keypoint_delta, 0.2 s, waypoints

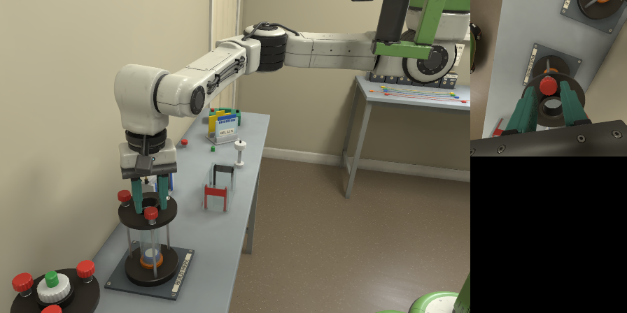R -142 401 562, -1 100 0, -94 -1 -35, 35. Base. Camera 619, 2 46 89, 100 -5 0

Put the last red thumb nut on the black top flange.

R497495527500498515499500495
